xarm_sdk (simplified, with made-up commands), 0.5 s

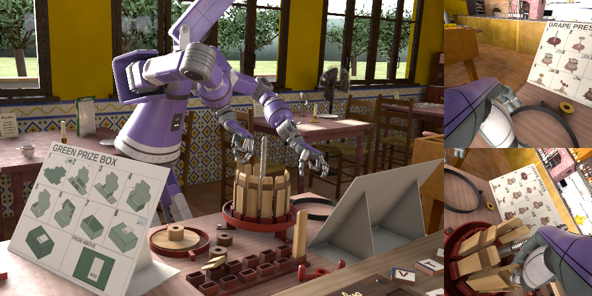R 378 -47 234, 9 -32 -94, 97 23 1, 2, tips 15 39 124, 22 56 125, 5 55 125, -10 35 63. L 502 298 133, 29 -50 -82, -87 -50 0, 68, tips 15 -5 125, 24 -88 125, 6 -88 125, -10 -41 65. Base. Camera 1192 -1328 616, -56 80 -22, 82 58 3
right.set_servo_cartesian([377.9, -47.3, 233.8, 179.3, 19.3, 103.3])
right.set_gripper_position(18)
right.move_thumb(14.6, 38.6, 123.9)
right.move_index(21.9, 56.0, 125.2)
right.move_middle(5.0, 55.3, 124.9)
right.move_ring(-9.6, 34.6, 63.2)
left.set_servo_cartesian([502.3, 298.0, 133.3, 179.9, -35.2, -60.0])
left.set_gripper_position(604)
left.move_thumb(14.7, -5.0, 124.6)
left.move_index(24.0, -88.3, 125.5)
left.move_middle(6.0, -88.3, 125.3)
left.move_ring(-10.0, -40.7, 65.4)
base.move(0.0, 0.0, 0.0)

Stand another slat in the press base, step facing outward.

right.set_servo_cartesian([377.9, -46.0, 229.7, 179.4, 19.5, 103.6])
right.set_gripper_position(0)
right.move_thumb(21.0, 77.4, 100.4)
right.move_index(19.3, 35.5, 115.3)
right.move_middle(4.8, 36.6, 113.5)
right.move_ring(-9.7, 34.8, 62.9)
left.set_servo_cartesian([502.4, 298.2, 133.4, 179.9, -35.2, -60.0])
left.set_gripper_position(605)
left.move_thumb(14.8, -4.6, 124.6)
left.move_index(24.0, -88.4, 125.5)
left.move_middle(6.0, -88.8, 125.3)
left.move_ring(-10.0, -40.8, 65.1)
